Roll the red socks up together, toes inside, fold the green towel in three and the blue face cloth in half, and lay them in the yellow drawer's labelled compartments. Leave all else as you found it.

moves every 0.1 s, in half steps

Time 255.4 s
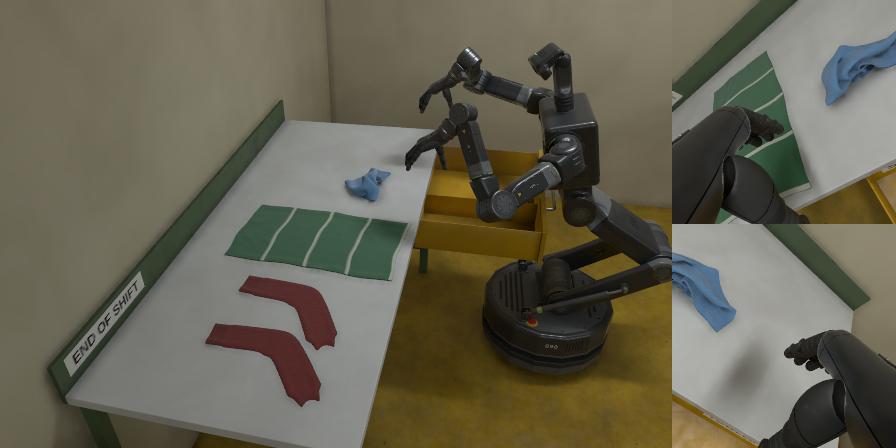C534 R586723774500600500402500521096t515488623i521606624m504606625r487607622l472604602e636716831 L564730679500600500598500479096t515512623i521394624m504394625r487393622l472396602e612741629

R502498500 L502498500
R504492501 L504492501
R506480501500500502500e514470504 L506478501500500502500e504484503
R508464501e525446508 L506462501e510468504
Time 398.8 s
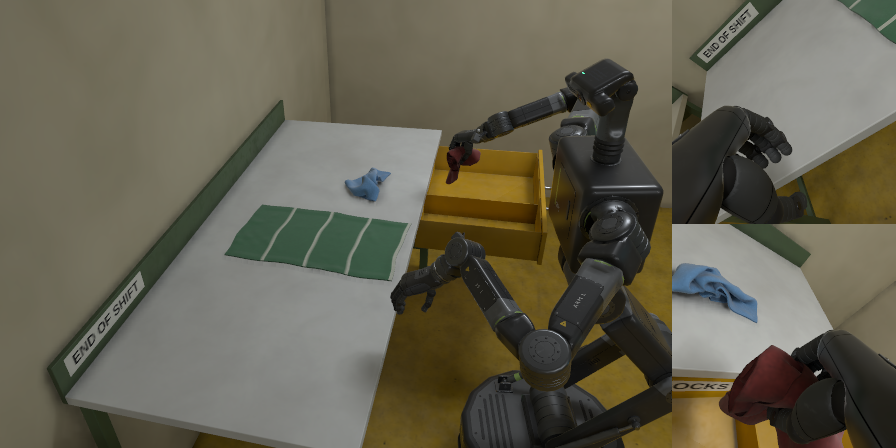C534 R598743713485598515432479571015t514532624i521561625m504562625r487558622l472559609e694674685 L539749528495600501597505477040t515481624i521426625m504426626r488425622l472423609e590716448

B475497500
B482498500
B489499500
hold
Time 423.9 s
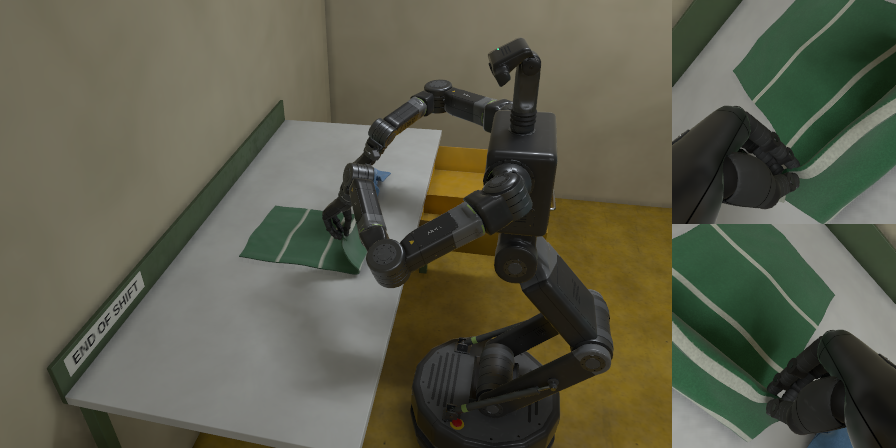C534 R508748670521598497404521516001t516536625i523552626m503551626r488547622l473549610e575689727 L490748613519598491589479459000t515460625i522446626m504448625r488453622l472451610e518717532

B550500500
R506496499500500500500 B543500500
R509494497 B534500501
B522500500
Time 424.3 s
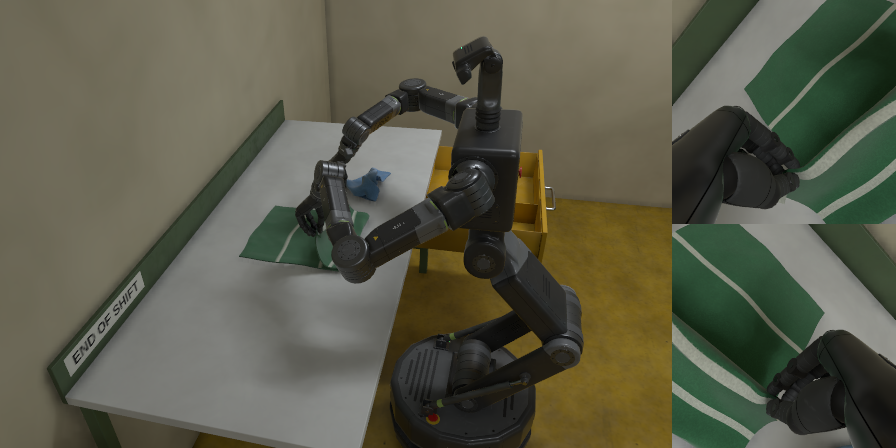C534 R490748676521598496404522516001t516536625i523552626m503551626r488547622l473549610e558689732 L472748618519598491588478459000t515460625i522446626m504448625r488453622l472451610e501717537

hold
hold
hold
hold
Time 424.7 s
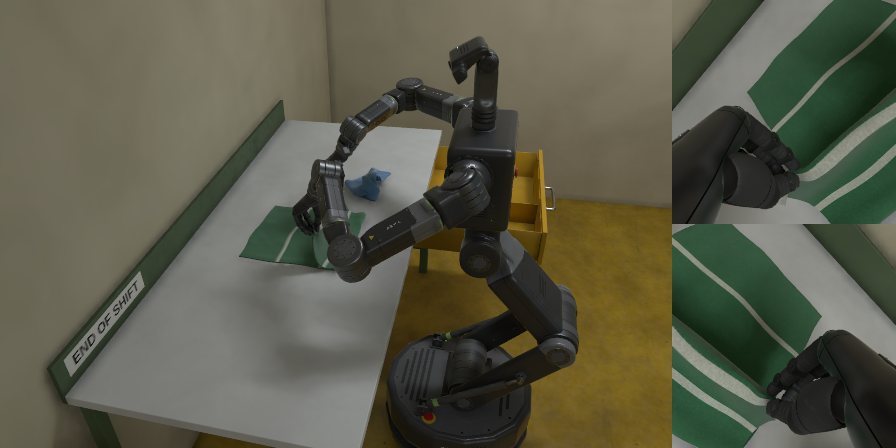C534 R489747676521598497404521516001t516536625i523552626m503551626r488547622l473549610e556689733 L471748618519598491589479459000t515460625i522446626m504448625r488453622l472451610e498717537

L494502501
hold
hold
hold
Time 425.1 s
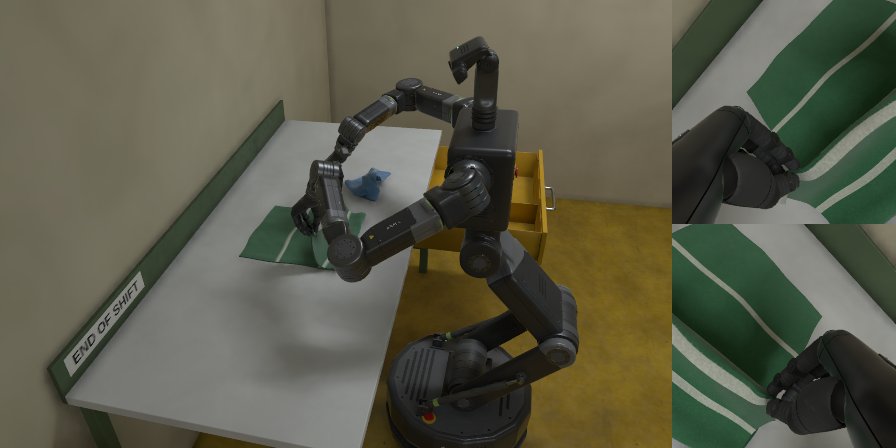C534 R488748676521598497404522516001t516536625i523552626m503551626r488547622l473549610e555689733 L470748619519598491588479459000t515460625i522446626m504448625r488453622l472451610e498717538

R504496499
hold
hold
R500500500 L500500500
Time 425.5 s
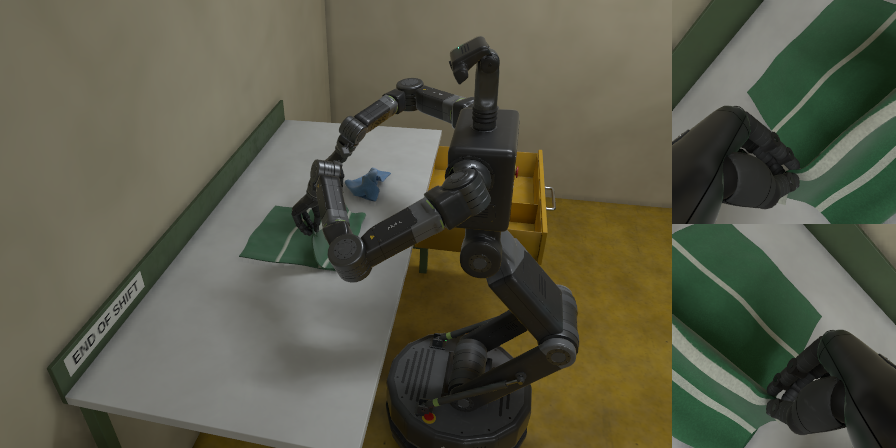C534 R488748676521598497404521516001t516536625i523552626m503551626r488547622l473549610e555689733 L470748618519598491589479459000t515460625i522446626m504448625r488453622l472451610e498717538

R498512502 L496512501
R491530503 L491530505
R483554505 L481554507500502500500
R476574508500502502500 L472574512
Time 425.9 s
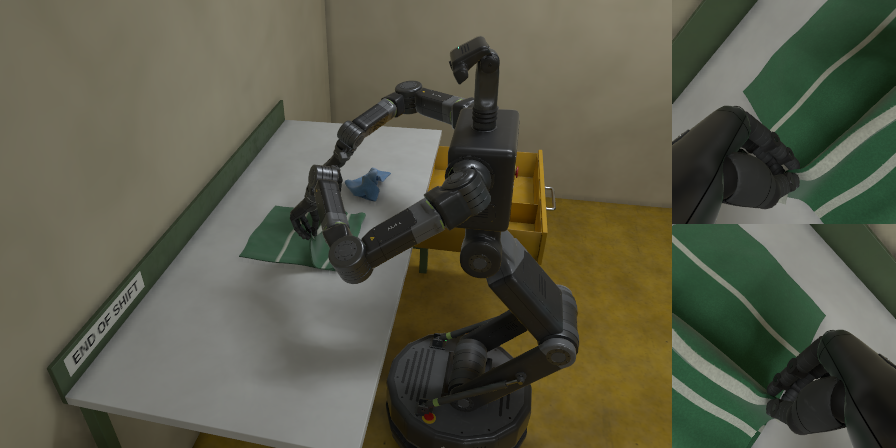C534 R486754677521598497404522516001t516536625i523552626m503551626r488547622l473549610e554692732 L468754619519598491588479458000t515460625i522446626m504448625r488453622l472451610e499719538

R476580508501504504500 L470580511502504502500
R477572506 L472574512503504505500
R481558507501502506500e492526489 L477558506503502507500
R487544506501502508500 L483544505503502507500i498514494
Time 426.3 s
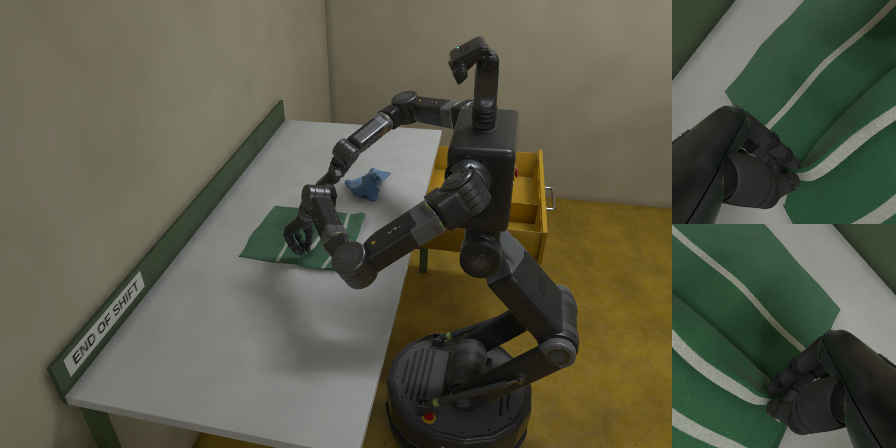C534 R481770679519598497404519518001t516536625i523552626m503551626r488547622l473549610e552700729 L461770622517598491588481456000t515460625i522446626m504448625r488453622l472451610e502725541

R493526503501502508500t501519493i497491496m501498498r500503500l499504500 L489526502503502507500t502484493i498509496m501502498r499496500l500496500
R498512502501500506500t500506497i498502499m501505499r499511501l499509500 L494514499503500507500t500498498i498499499m500495500r500493499l499490500
R500504502501500506500t499496499i499512501m500510500r500517502l498514500 L498504498503500507500t500507500i499491500m500491501r500488500l500488500
R501502504501500506500t499494499i499509499m500510500r500512500l500510500 L500500498503500507500t500509500i499492499m500491501r501492499l500488500
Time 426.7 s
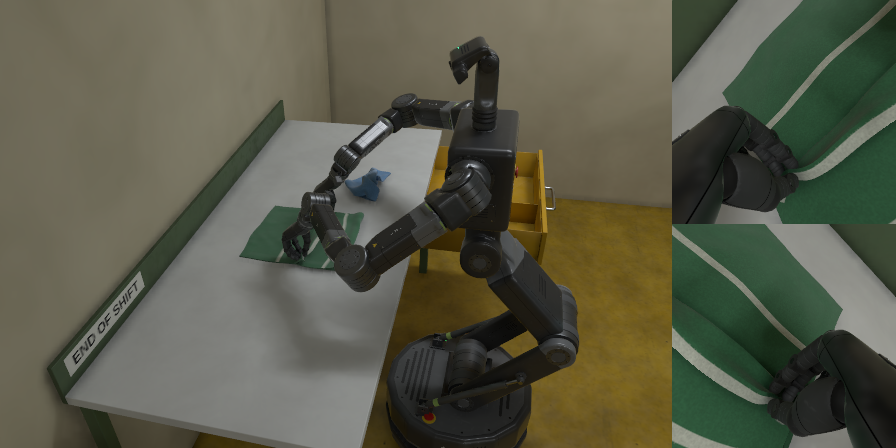C534 R479774679514599497403514519004t515537624i522556626m504556625r487557623l472557610e553702729 L459774622513599493588485455003t515461624i521443626m504443625r487446621l471443610e503727540

R497502504503500509500t499492500i499509499m500508500l500507500 L496500499505500509500t501510500i500492499m500493500r500491500
R491500505502500511500t500498500i499503498m500501500r500499498l501502500 L490500500506500511500t500503501i500499500m500499500r500496500l501497500
R479498507502500512500t500496500i499507499m500503500r500504499l501505500 L477498504506500511500t500504500i500497500m500496500r500493501l501495500
R468496511504500515500 L466494509506500513500i500498500r500495500
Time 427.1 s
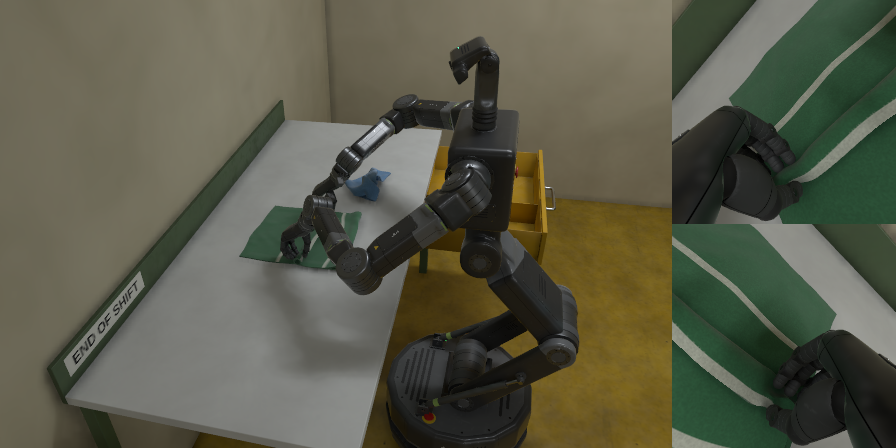C534 R477774681507600498402507519017t515531624i521563624m504562625r487562621l472564610e554703729 L457774623506600497589493455017t515470625i521437626m504438625r488438621l473436610e504728539

R455488515504500513500t500493500i499511500m500507500r500508500l500508500 L453488513506500511500t500506500i500494500m500493500r500492500l500493500e490490513
R447478516500500510500t500497500i500503501m500504500r500504500l500504500 L447476516505500509500t500501500i500498500m500499500r500498500l500498500
R438458519t500492500i501505501m500508500r500507500l500508500e474480484 L440460519t500506500i500494500m500495500r500494500l500494500
R434446520i501503501m500507500r500506500l500507500e467472479 L436448522t500507500i500493500m500493500r500493500l500493500
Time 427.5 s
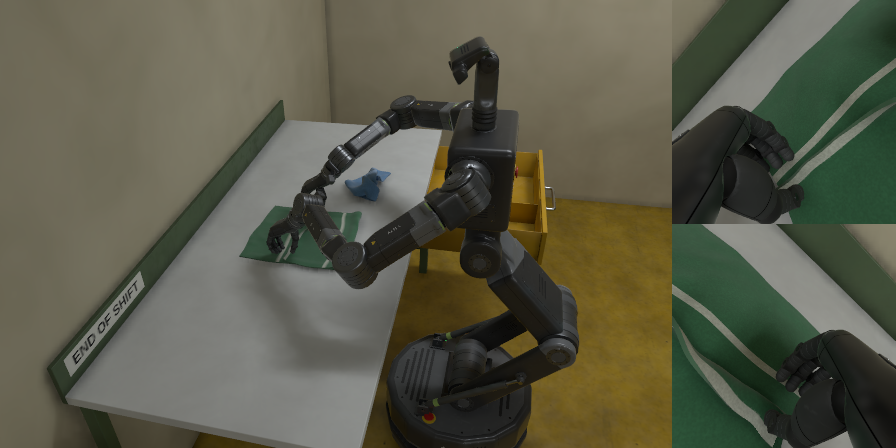C534 R466770684501600499402501519030t515525624i520571625m504569625r487570621l472571610e551702727 L445770626500600500589499454026t515473624i521433625m504433625r488432622l473430610e501725543

R425444525e460470471 L426446523
R419456526m500502500 L419454526
R413470527 L413470527t500502500
R413484527 L413484527
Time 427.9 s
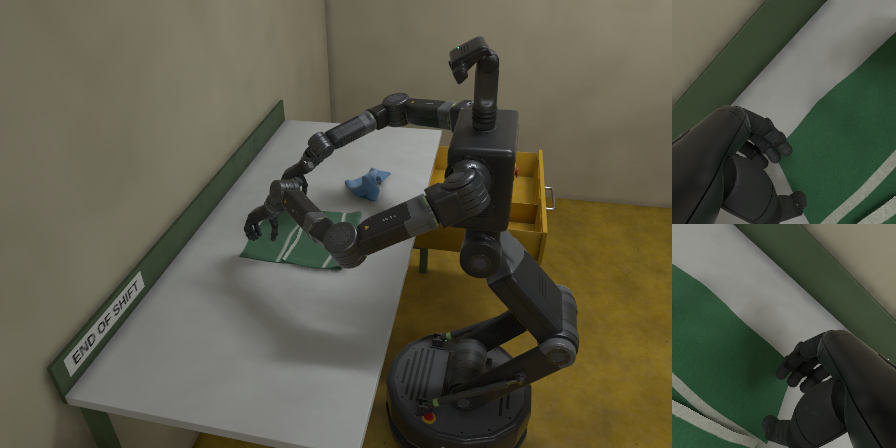C534 R448761689501600499402501519039t515520624i521574625m504574625r487575621l472577610e542698720 L428761631501600500589499454039t515480624i521426625m504425625r488425621l473423610e496717556

R432494522 L432494522
R457496513 L455494513
R483496505 L481496505
hold
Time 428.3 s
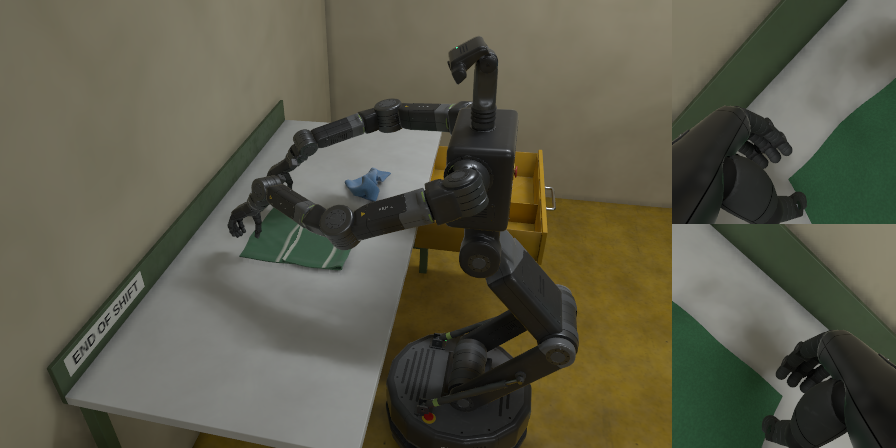C534 R437761693501600499402501519039t515520624i521574625m504574625r487575621l472577610e536699712 L417761635501600500589499454040t515481624i521426625m504425625r488425621l473423610e494713567

R502498500
hold
hold
R515502494502500500500t501502500i500499500m500499500r500497500l500497500 L517502495500496500500t500497500i500501500m500501500r500503500l500503500
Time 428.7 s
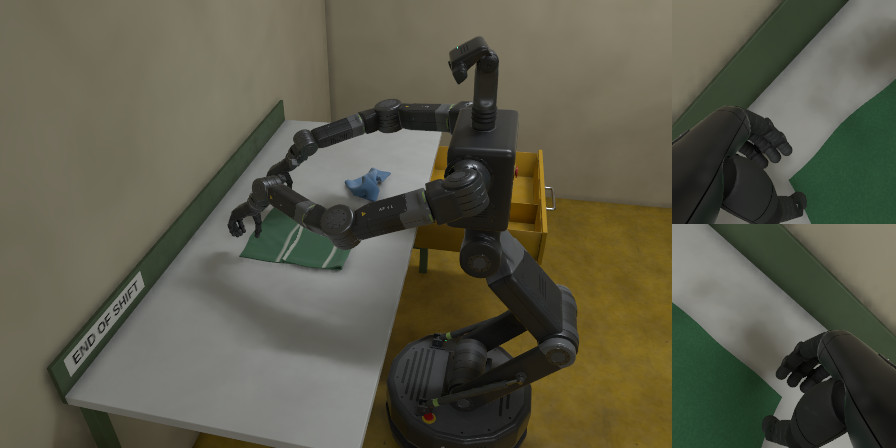C534 R437761693500600499402500519039t515520624i521574625m504574625r487575621l472577610e536699712 L417761635500600500589500454040t515481624i521426625m504425625r488425621l473423610e494713567

R530504489502500502500t501509499i500495499m500498499 L536504490502494502500t501491498i500505499m500503499
R551508482t500502500i500498500m500499500e529498537 L564508482501492504500t500497500i500502500m500501500
R569512474501498504500t501509498i500495499m500497499e536498544 L585512477501488504500t501491498i500505499m500503499
R581516472501496504500t500497501i500500501m500499501e543504547 L600518471502486502500t499503501i500500501m500501500
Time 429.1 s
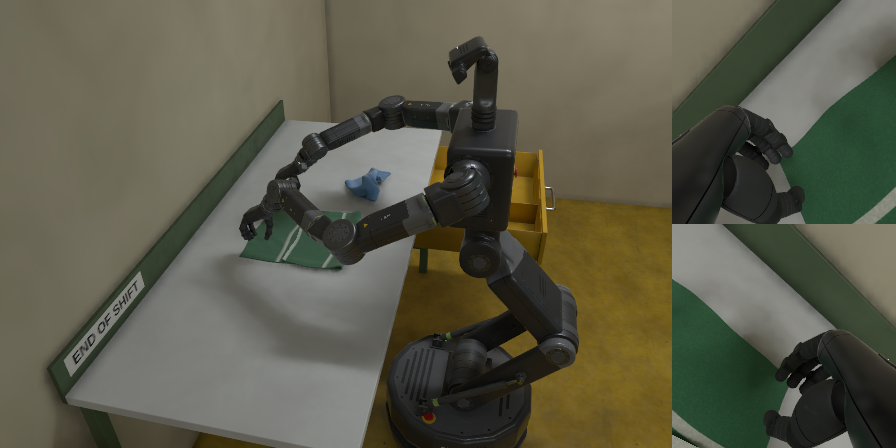C534 R446763690498600501402498518032t515525624i521571625m504573625r487572621l472574610e542699719 L429763631498600500592502460032t515475624i521429625m504427625r488428621l472426610e496719555

R584520471501496504500t500503500i500498500m500499500e540510541 L602520472502486502500
R579524474t499495501i500501500 L597524473502486502500t499505501
R569530474500498502500i500501500 L587528477502488502500i500499500e523530457
R547538483500498502500 L559536483502492500500e519522473
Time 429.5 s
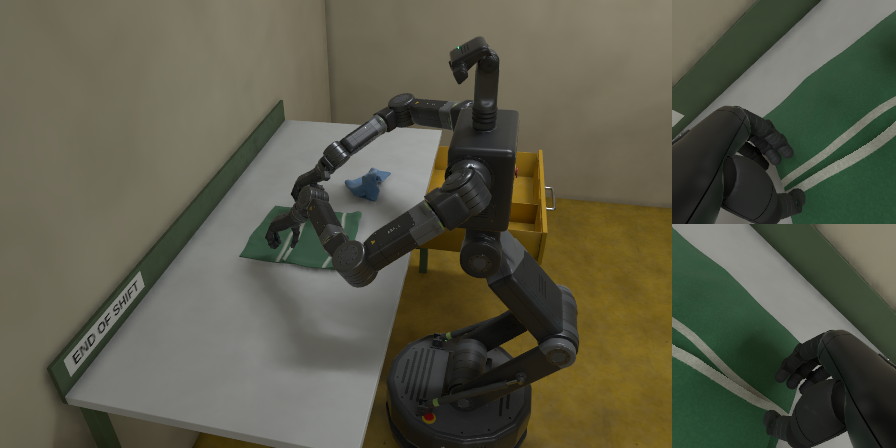C534 R462768684495600501401495516032t515524624i521570625m504572625r487572621l472574610e550701727 L448768626495600502595506469034t515477624i521429626m504428625r488428621l472426610e502727543

R528544488 L534544489500496500500
R513538496 L515542496
R504528499 L504530499
R500512500
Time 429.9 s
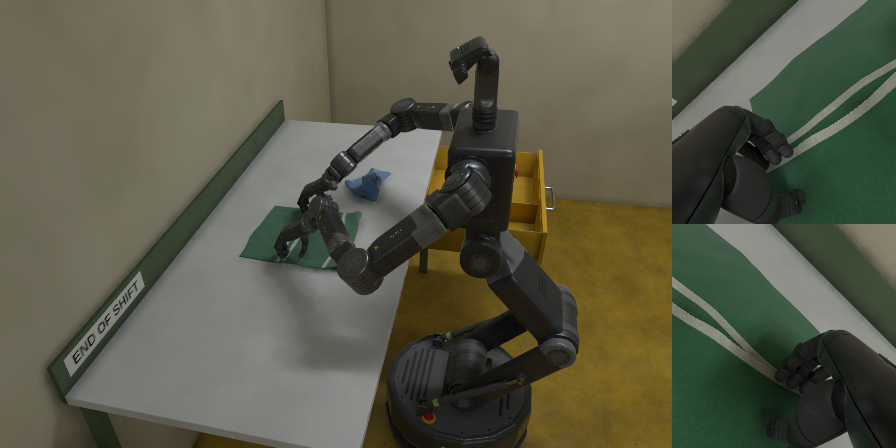C534 R466776683495600501401495516034t515522624i521571625m504572625r487572621l472574610e552706727 L453776625495600502596506471034t515478624i521429626m504428625r488428621l472426610e505731541

L502502498
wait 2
R502502500m500500501
Rt501500501
Rt501504500i500495500m500496500r500495500l500496500 L502504500t500496500i500506499m500504500r500505500l500503500
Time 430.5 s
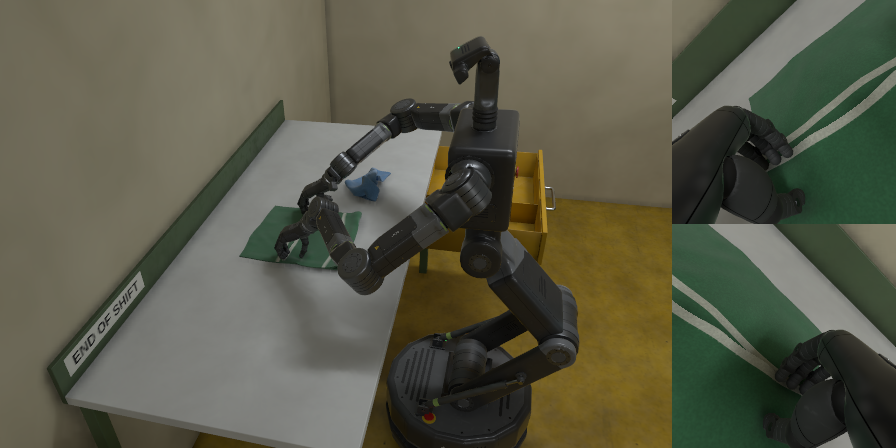C534 R466776683495600501401495516034t515522624i521571625m504571625r487572621l472574610e552706727 L453776625495600502596506471034t515477624i521428626m504428625r488428621l472426610e505731542

R502504500m500495500
Rt500506500i500495500m500494500r500495500l500496500 L502502498i500506500m500504500r500505500l500504500
R502502500i500494500m500495500r500495500l500495500 L500502498t501496500i500504500m500504500r500505500l500505500
Ri500494500m500495500r500495500l500495500 Lt501496500i500504500m500504500r500505500l500505500
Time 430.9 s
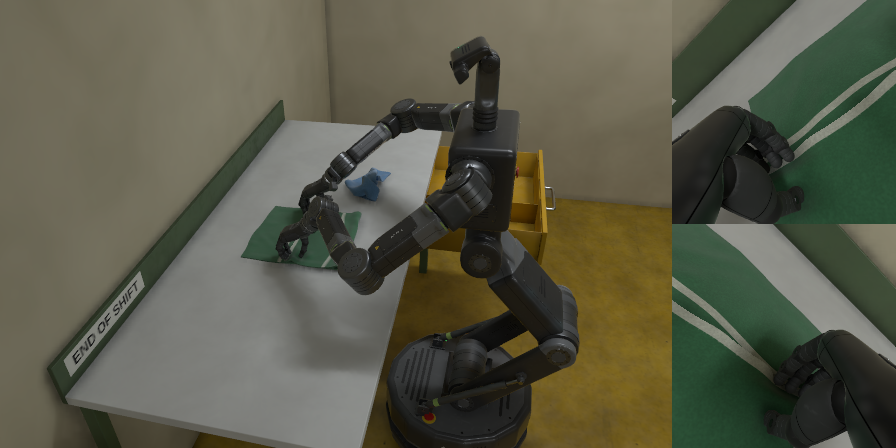C534 R466776683495600501401495516025t515526625i521566626m504566626r487566622l472569610e552706727 L453776625495600502596506471026t515475624i521434625m504433625r488434622l472431610e505731542

Rt500505500i500494500m500494500r500495500l500494500 Lt500496500i500505500m500504500r500505500l500506500
Rt500506500i500494500m500495500r500495500l500494500 Lt500495500i500505500m500504500r500505500l500506499
Ri500494500m500494500r500495500l500494500 Lt500495500i500505500m500505500r500505500l500506499
R502504500t501506500i500493500m500494500r500495500l501494500 Lt500494500i500506500m500505500r500505500l500506500
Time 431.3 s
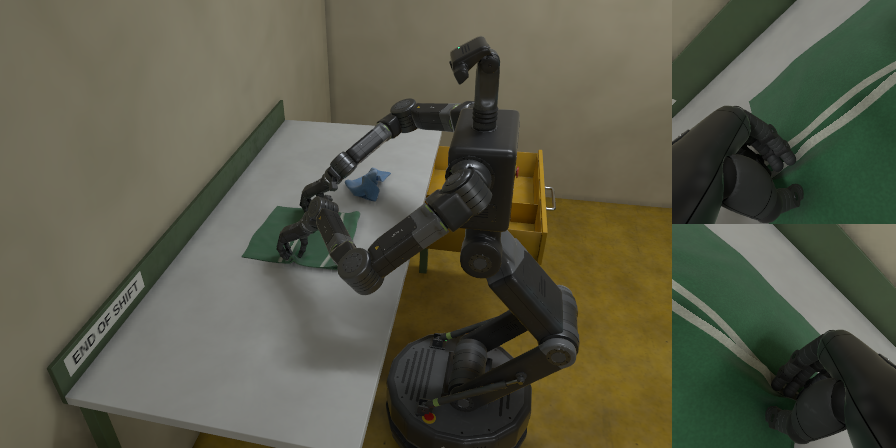C534 R466776683495600501401495516014t514530625i521559626m504560626r487559622l472562610e552706727 L453776625495600502596506471019t515472625i521439626m504437625r488440622l472438609e505731542

Rt501507499i500493499m500494499r500495500l501493500 Lt500494500i500506500m500505500r500505500
Rt500508499i500492499m500494499r500495500l500494500 Lt500493500i500507500m500505500r500505500l500505500
Rt500506499i500492498m500494499r500495500l500494499 Lt500492499i500508499m500505500r500505500l500506500
Rt500503499r500495500l500494499 Lt500491499i500508499m500506500r500505500l500506500
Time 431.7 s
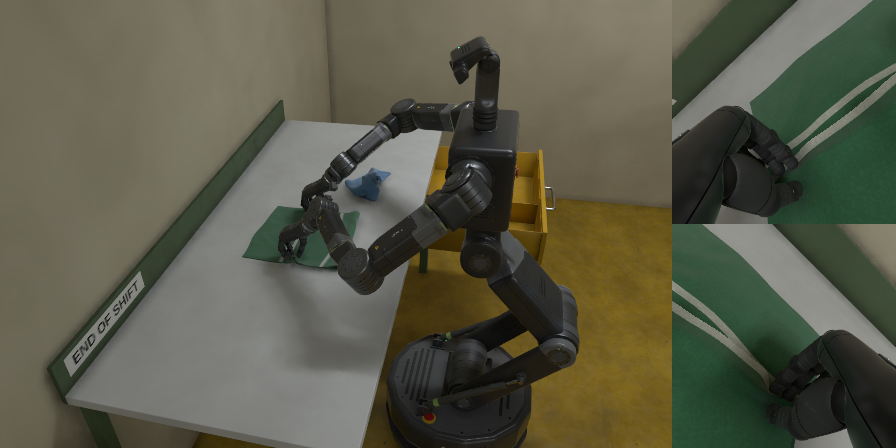C534 R466776683495600501401494516008t515532625i521554626m504555626r487553622l472554610e552706727 L453776625495600502596506471010t515468625i521444626m504442626r488446622l472444609e505731542

R502502500m500494499r500495500l500495500 Lt500491499i500508498m500506499r500505500l501505500
Rt500506499i499497499m500498499r500495500 Lt500497499i500507498m500506499r500505500l501505500
R502504500t501514496i499494498m501497498 Li499504499m500506500r500504500
Rt502523493i499490496m501496497 Li499502500m500506500
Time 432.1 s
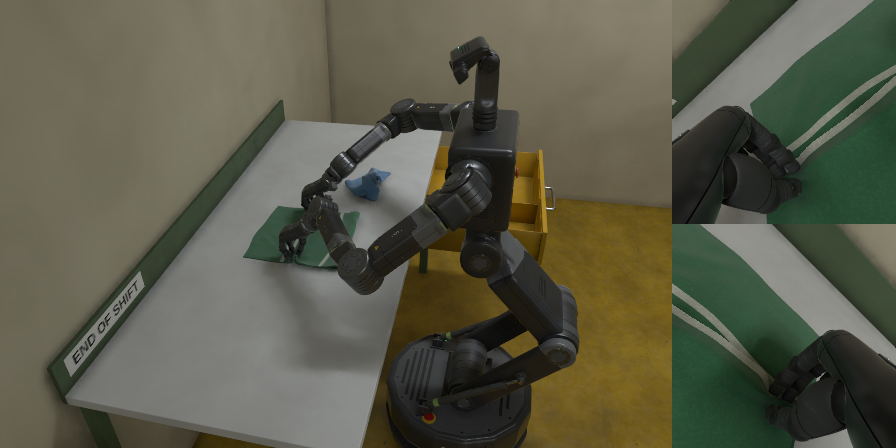C534 R466776683495600501401494516007t515531625i521553626m504553626r487548622l472549610e552706727 L452776625495600502596506471003t515467625i522449626m504447626r488452622l472450610e505731542

Rt503528490i499487495m501494497 Lm500506499
Lt501487497i499506498m501503498
Lt502479494i499510497m501504497
Ri498487494m500493497 Lt503472490i499513495m501506496
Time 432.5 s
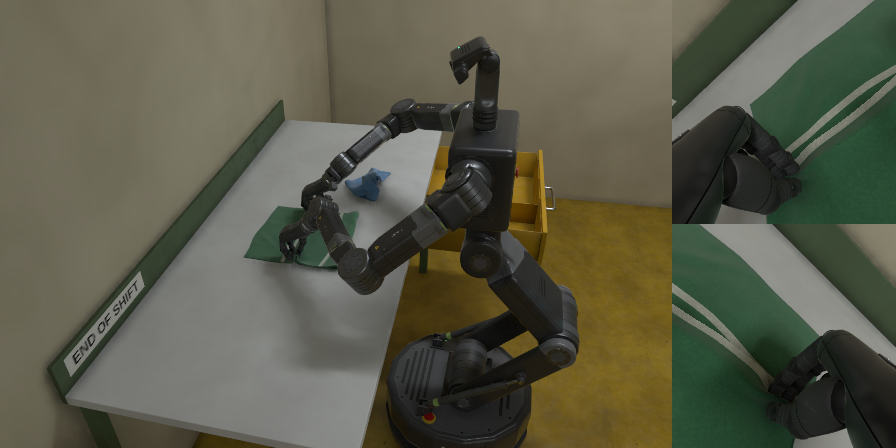C534 R466776683495600501401495516004t515534625i522552626m504553625r487548622l472549610e552706727 L453776625494600502596506471001t515465625i521449626m504449626r488453622l473451609e505731542

L502502498
hold
Li497514494
Ri499486495
hold
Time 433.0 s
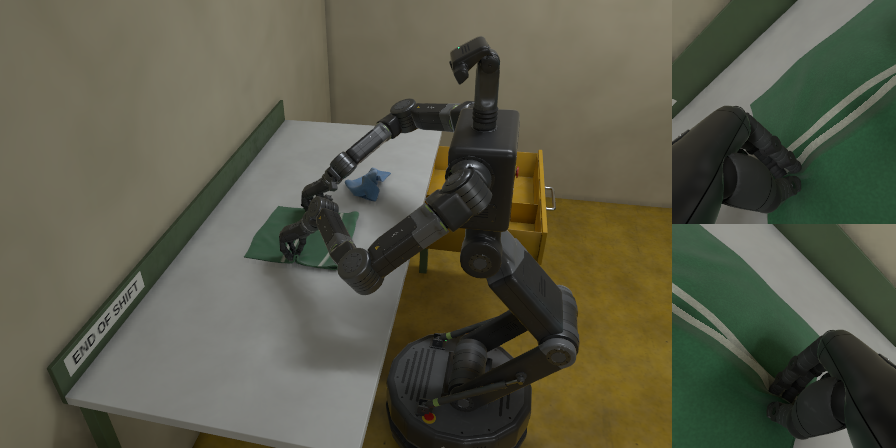C534 R466776683495600501401495516004t515534625i522553626m504553625r487548622l472549610e552706727 L453776625494600502596506471000t515464625i523450626m504449626r488453622l473451609e505731542

R502502502
R504500501 L502502498
R506492499m501493497 L505492497
R510480500 L511480496
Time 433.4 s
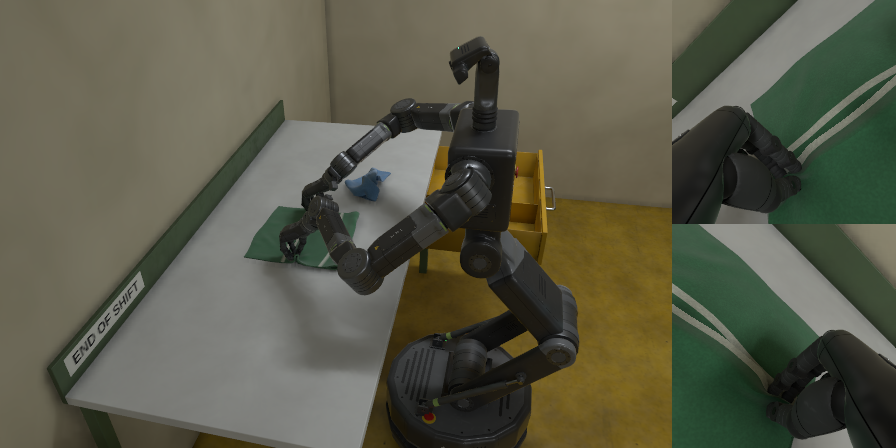C534 R466775683495600501401495516004t515534625i522552626m504553625r487548622l472549610e552706727 L453775625495600502596506471000t515464625i524450626m504449626r488453622l473451609e505731541

R517458497t502526490 L517458495t502475490
R523440494 L522440491
R526432492 L524432492m501507496
R524436492e508466513 L526436492
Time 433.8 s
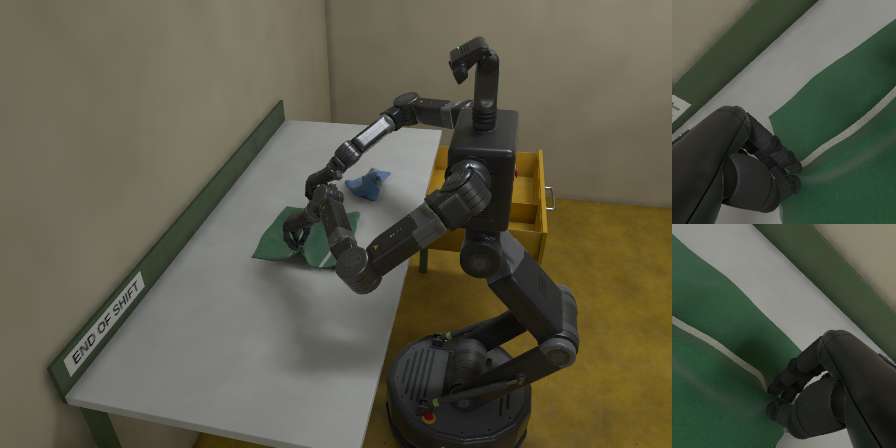C534 R471763682494600501401494516004t515534625i523552626m504553625r487548622l472549610e554702730 L457763624494600502596506471000t515463625i524450626m504449626r488453622l473451609e504728539

R517450493 L519450495
R513466496 L511466496
R509484497 L507484497
hold
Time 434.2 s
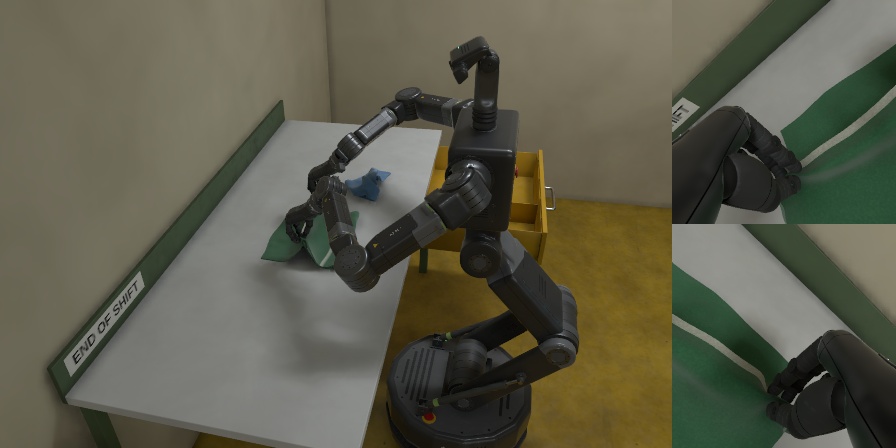C534 R473758681495600501401495516004t515534625i523552626m504553625r487548622l472549610e555697732 L459758623495600502596506471000t516463625i524450626m505449626r488453622l473451609e503725538

R500496500
hold
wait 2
L502496500
hold
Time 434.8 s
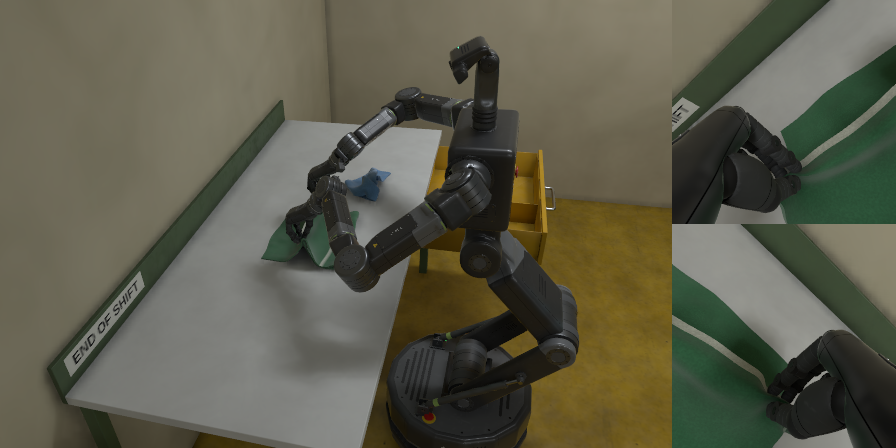C534 R472758681495600501401495516004t515534625i523552626m504553625r487548622l472549610e555697732 L459758623495600502596506471000t516463625i524450626m505449626r488453622l473451609e503725538

hold
L502498500
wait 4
R500508500 L500508500
R498520502 L498520500
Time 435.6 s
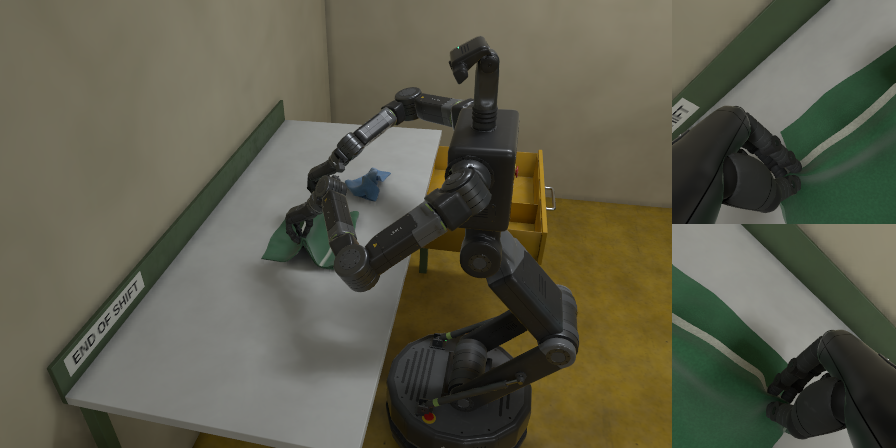C534 R472758681495600501401495516004t515534625i523552626m504553625r487548622l472549610e555698732 L459758623495600502596506471000t516463625i524450626m505449626r488453622l473451609e503726539

R494536501 L494538501
R489548502 L489550502e506512503
R489556502 L488556502
R489552504 L488552502
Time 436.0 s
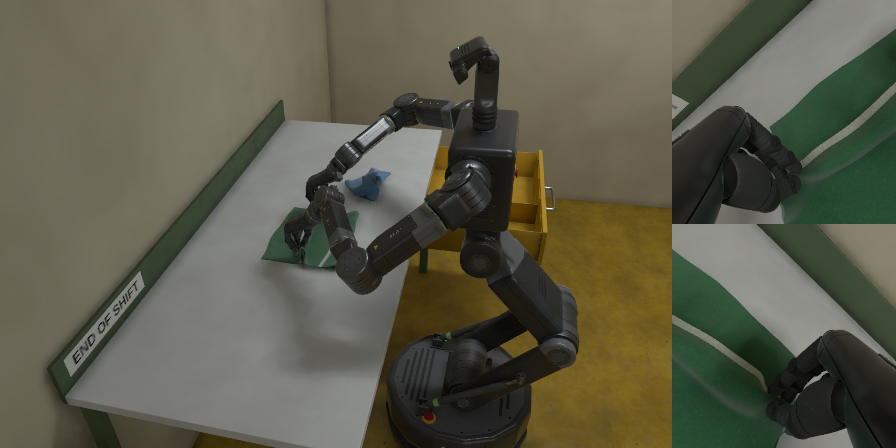C534 R470768682495600501401495516004t515534625i523552626m504553625r487548622l472549610e554703730 L457768624495600502596505471000t516463625i524450626m505449626r488453622l473451609e504728539

R491542503e492518489 L492542501
R494530501m500493497 L494530501m500507497
R498518502t501516494i498495497m500500498r500506501l499506501 L498518500t501485494i497506497m499500498r499493501l499494501
R502512502t500499498i499512501m499512500r499514501l498516501 L500510498t500503499i498490501m499487500r499484501l496483501
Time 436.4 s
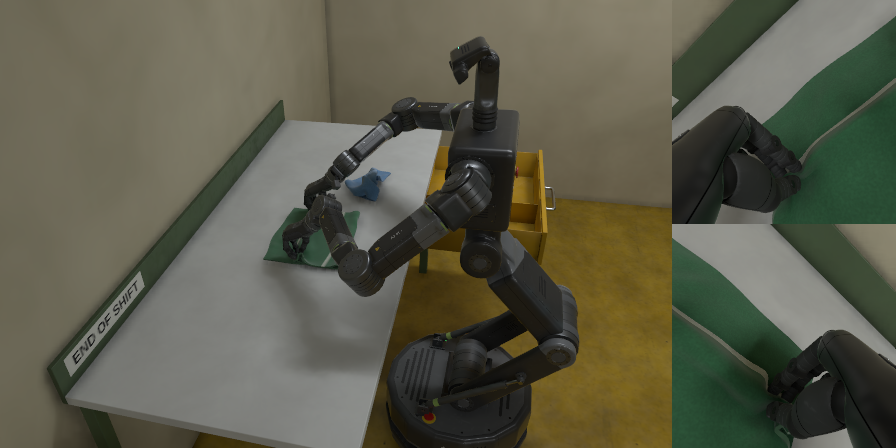C534 R468774682495600501401494516004t515534625i522553626m504554626r487548622l472550610e553706728 L455774624495600502595506471000t515463625i524449626m504449626r487452622l473450610e505731540

Rt500486500i499519500m500516500r500523501l499522500 L500506498t500516500i499479500m499478501r499476500l499474500
Rt500483500i499520499m500516499r500521499l501518500 Lt500520500i499478499m500482499r500481500
Rt499481501i499515498m500513500r501514499l501510499 Lt500521500i498480498m500486499r501491499l502488499
Rt499484500i499506499m500507500r501507499l502507499 Lt499518500i499492499m500495499r501494499l502495499
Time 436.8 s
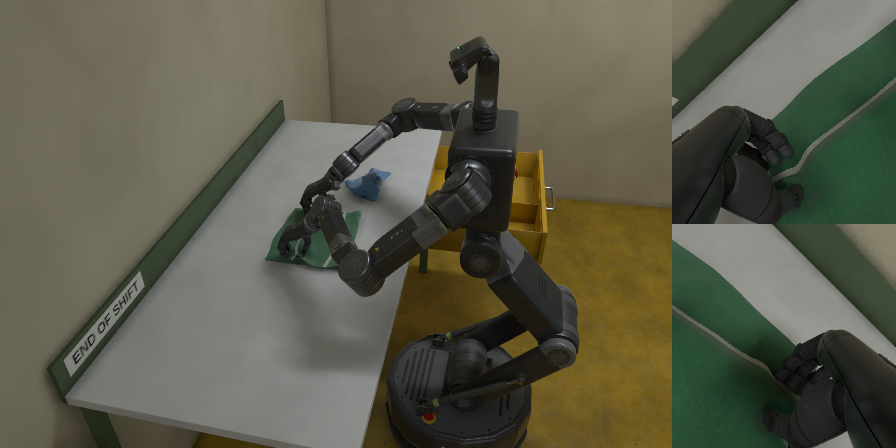C534 R468775682495600501401495516034t516524624i521574626m504572625r487572622l471572610e553706728 L455775624494600502596506471033t516475623i522427625m504428625r487429622l471425610e505731540

Rt499487500l501505499 Lt499514500i499499500
Ri500498500 Lt499511501
Rm500499500
hold
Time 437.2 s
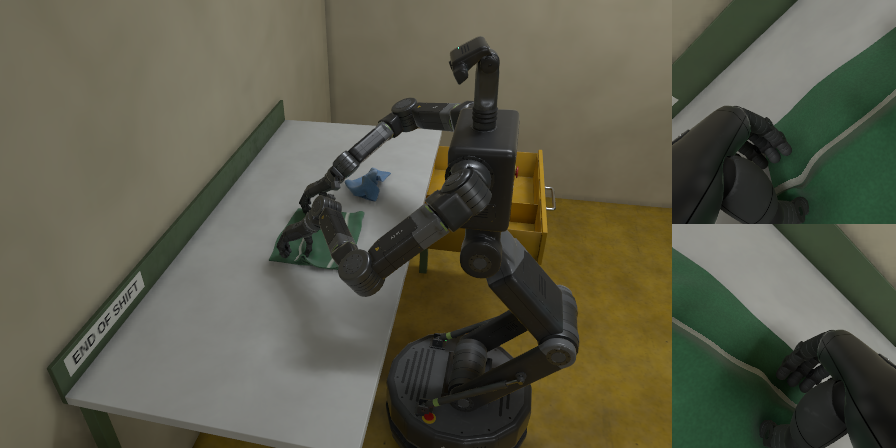C534 R468775682495600501401495516044t515515624i521574625m504574625r488575622l472577609e553706728 L455775624495600502596506471045t515486624i521426625m504426625r487425621l473423609e505731540

Rt499497501 Lt499503500
R504496501t499496501i500502500m500502500r500502500l500502500 L503500496t499504500i500498500m500498500r500498500l500498500
R504484501 L505486497
R504468501t499500500i501500500m500500501r500499500l500499500 L505470497t500500501i501500500m501500500r500500501l500501500
R504446499t500504500i500498500m500498500r500495500l500495500 L504446499t500497500i500501500r500504500l500505500
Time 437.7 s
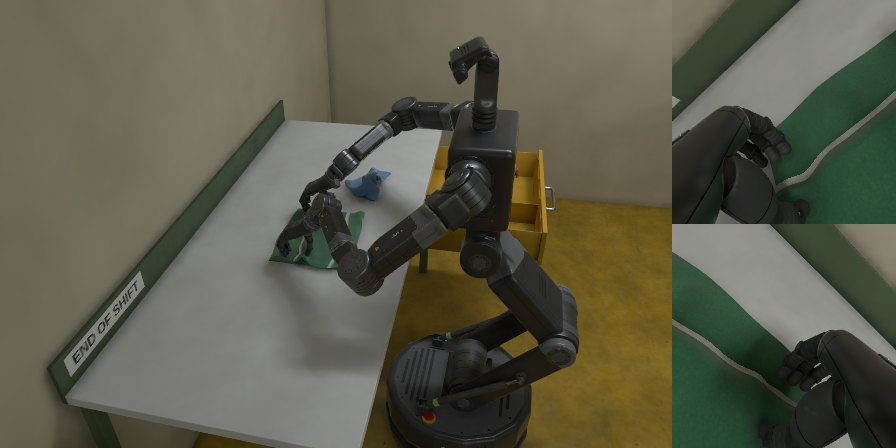C534 R468772682495600501401495516048t515512624i521576625m504576625r488576622l472578609e553705729 L455772624495600502596505471049t515488624i521424625m504424625r487424622l473422609e505730540

R507430497t501513498i500494499m500496499r500493500l500494500 L504430499t501488500i500505500m500503500r500506500l500506500
R507436497t500505500i500499500m500499499r500501500l500501500e501466508 L507436497t500495500i500501500m500501500r500500499l500499500
R507452497t500506500i500497500m500497500r500498500l500498500e501472506 L507454497t500494500i500503500m500502500r500502500l500502500
R504474499t500498501i500503501m500502501r500504500l500503500 L502474498t499501500i500498500m500499500r500497500l500497500
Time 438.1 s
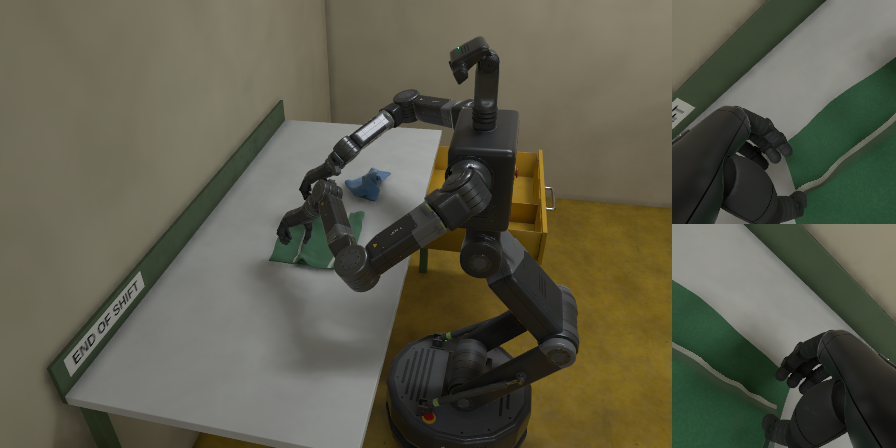C534 R469760682495600501401494516037t515521624i521572625m504573625r488573622l472575609e554698731 L456760624494600502596506471038t515480624i521427625m504426625r487427621l472425609e502726540

hold
R500498500t500498500m500502500
hold
hold
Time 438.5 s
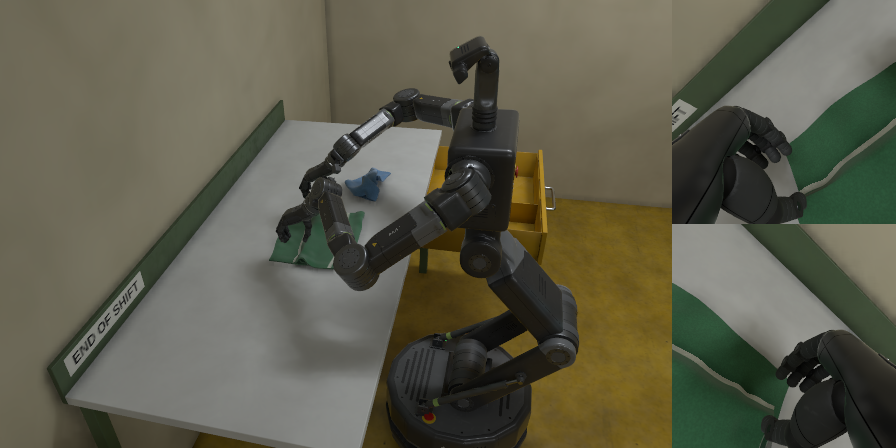C534 R469759682495600501401495516040t515520624i521574626m504574625r488575622l472576609e554698731 L456759624495600502596506471040t515481624i521425625m504425625r487425622l472424609e502726540

R493504503 L493504503
R482512509500498500500 L479512507500502500500
R465524517500496500500 L459522514500506500500
R452532523 L444530520500510500500e490494523
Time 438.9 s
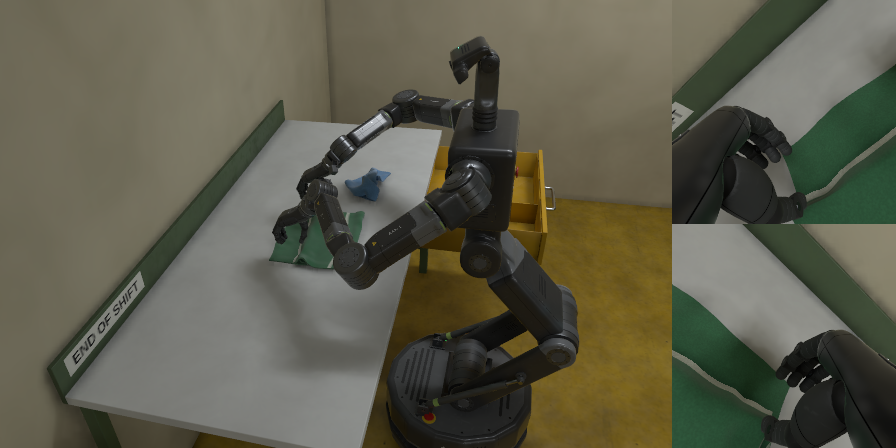C534 R465762684495600501401495515040t515520624i521574626m504574625r488575622l472576609e553699729 L452762625495600502595505469041t515481624i521425625m504425625r487425622l472424609e502726542

R445540526500496500500 L438538521500510500500
R445542526500496502500 L438542519500510500500
R458542520500496502500e478516474 L455544515
R476542512 L470544509502504502500
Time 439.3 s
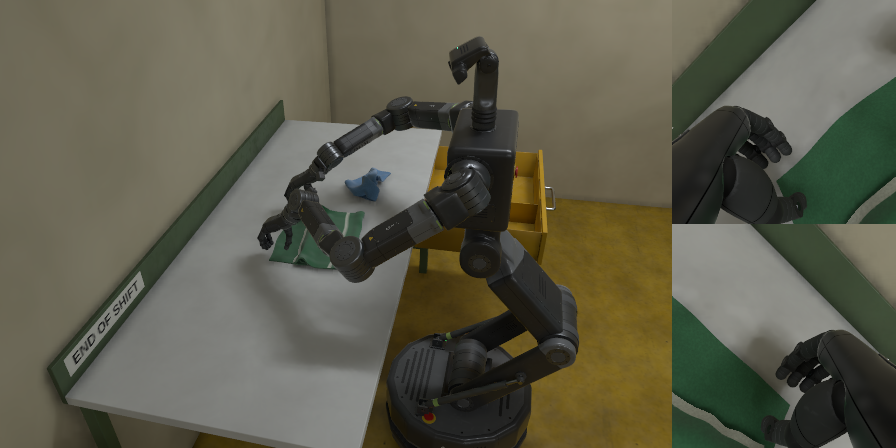C534 R454771689495600500401495512040t515520624i521574626m504574625r488575622l472576609e548703724 L439771629496600501593504463041t515481624i521425625m504425625r487425622l472424609e500725549

R489534506 L487536504
R498524502 L498524500
R502510498 L502510500
R502502498 L502504500500500500500
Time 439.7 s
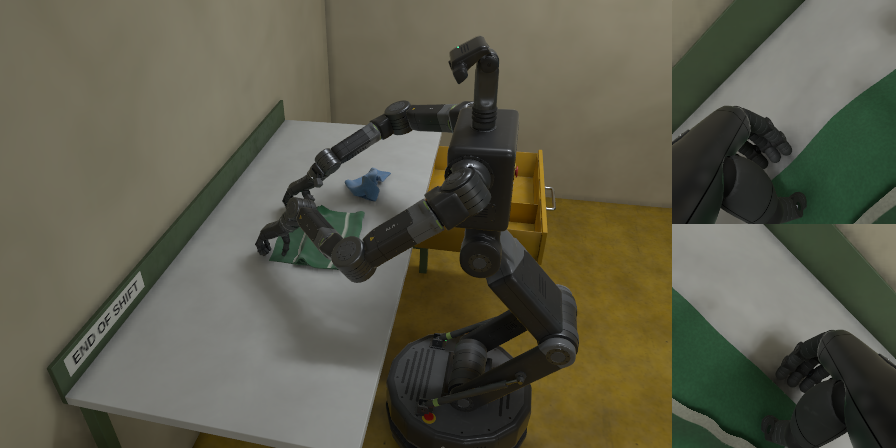C534 R453777690495600501401495511040t515520624i521574626m504574625r488575622l472576609e547706722 L437777630495600502592505462040t515481624i521425625m504425625r487425622l472424609e501727550

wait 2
Rt500499501 Lt501500500
R502502500 L500502498t501500501
Rt500502501i500496500m500497500r500497500l500497500 L500504498t501497500i500502500m500502500r500503500l500503500
R502504500t500505500i500494500m500495500r500494500l500495500 Lt501495500i500505500m500505500r500505500l500505500
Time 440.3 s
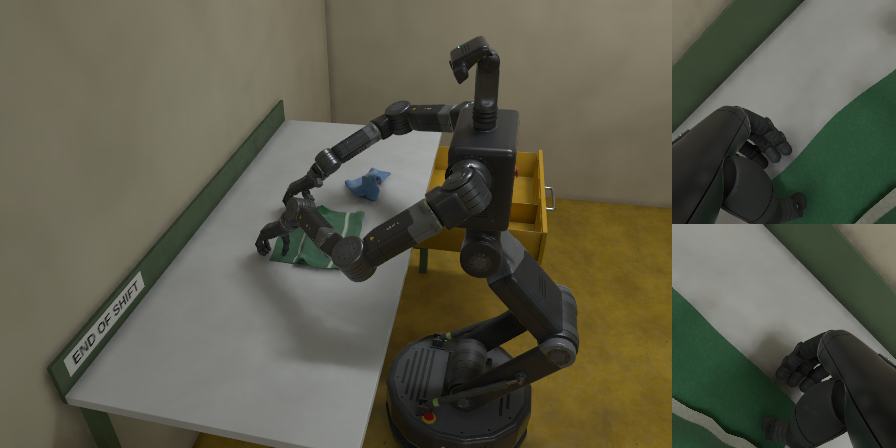C534 R453777690495600501401495511039t515520625i521574626m504574625r488575622l472576609e547706722 L437777630495600502592505462040t515481624i521426625m504425625r487426622l472424609e501727551

Rt500506500i500494500m500495500 Lt500495500r500505500
Rt500506500i500494500m500495500r500494500l500495500 Li500505500m500504500r500505500l500505500
Rt500506500i500494500m500495500r500494500l500495500 Lt500496500i500505500m500504500r500505500l500505500
Rt500506500i500494500m500495500r500494500l500495500 Lt500496500m500504500r500505500l500505500
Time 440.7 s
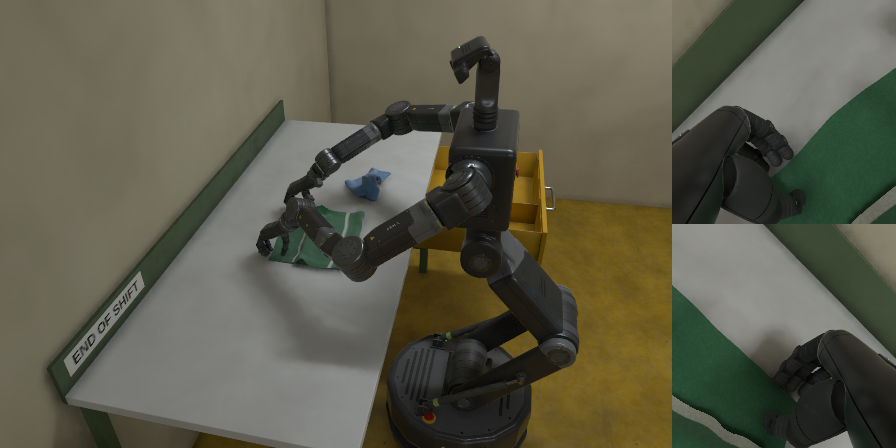C534 R453777690495600501401495511027t515525625i521566626m504567625r488567622l472569609e546706722 L437777630496600502592505462031t515478624i521432625m504431625r487432622l472431609e501727551

Rt500506500i500493500m500495500r500494500l501495500 Lt500495500i500505500m500504500r500505500l500505500
Rt500506500i500493500m500495500r500494500l501494500 Lt500495500i500505500m500504500r500505500l500505500
Rt500506500i500493500m500495500r500494500l500495500 Lt500495500i500505500m500504500r500505500l500505500
Rt500507499i500493499m500495500r500494500l500495500 L502506498t500494500i500505500m500505500r500505500l500505500
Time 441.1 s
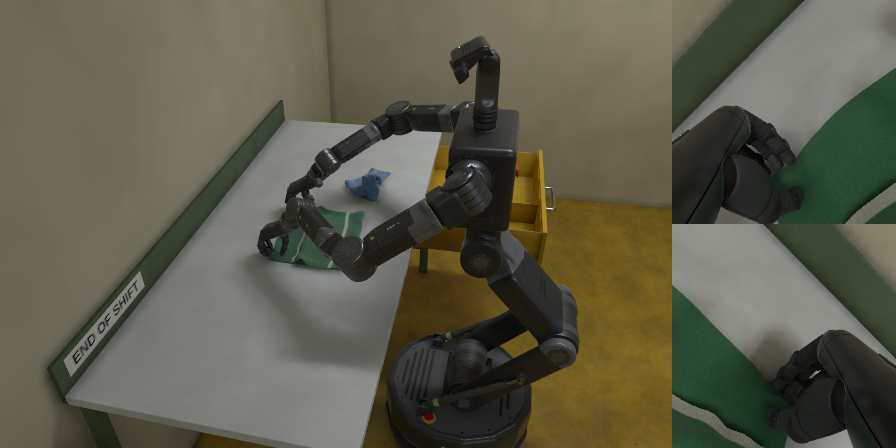C534 R453777690495600501401495511014t515530625i521558626m504561625r488560622l473563609e546706722 L437777630496600502592505462022t514474625i521438625m504436625r487439622l472437609e501727551

Rt500507499i500493499m500495500r500494500l500495500 Li500505500m500505500r500505500l500506500
Rt501507499i500493499m500495500r500494500l500495500 Lt501494500i500505500m500505500r500505500l500506500
Rm500495500r500494499l500495500 Lt501494500i500505500m500505500r500505500l500506500
R502504500i500494499m500495500r500494499l500495500 Lt501494500i500506500m500505500r500505500l501506500
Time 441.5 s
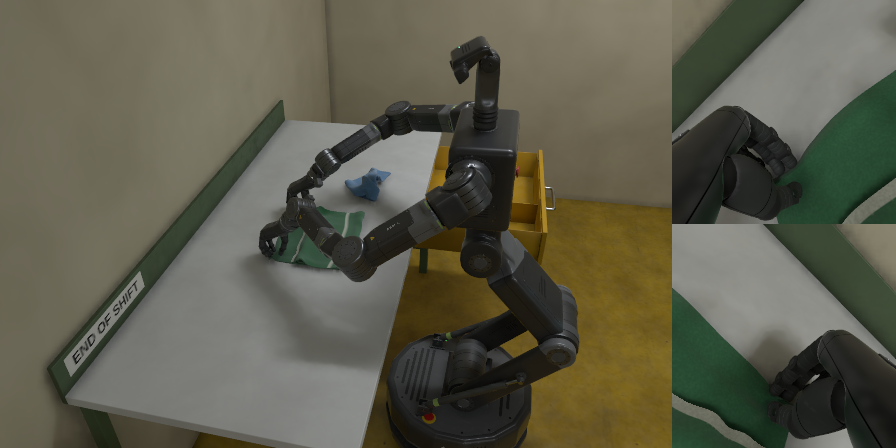C534 R453777690495600501401495511005t515535625i521553626m504555626r488552622l472557609e546706722 L437777630495600502592505462012t514469625i521443626m504442625r487445622l472444609e501727551

Rt500501500i500495499m500494500r500495500l500494500 Lt501493500i500506500m500505500r500505500l501506500
Ri500498499m500494499l500494500 Lt500493499i500506499m500505500r500505500l501506500
R502506498m500494499r500498500 L502508498t500492500i500507499m500505500r500505500
Rt501512496i499493497m500498498 Lt500493499m500505500r500504500
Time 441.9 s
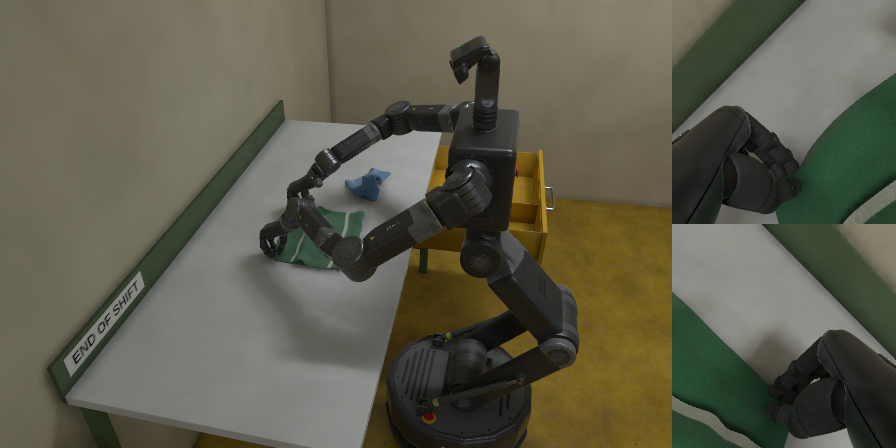C534 R452777690494600501401494511003t515533625i521551626m504550626r488547622l472550610e546706722 L437777630495600502592505462003t515466625i521448626m504447626r487451622l473451610e501727551

Rt502521493i499489496m501496497 Lt500497499i500502499m500506499
Rt503528490i498486494m501495496 L503508496t500489497i499505498m500503498
Lt501481494i499509497m500505497
R504504501 L503506496t502473490i499513495m501506496
